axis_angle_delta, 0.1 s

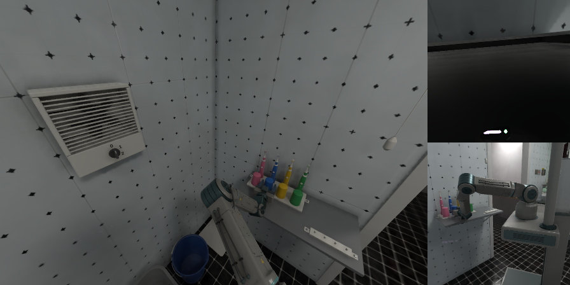R 731 -82 58, 90 -44 -1, 44 90 -1, 66. Base. Camera 14 164 734, 86 13 -48, 15 -99 0

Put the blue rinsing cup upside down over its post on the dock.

position: -1.5 0.8 1.5
base: 0.0 0.0 0.0
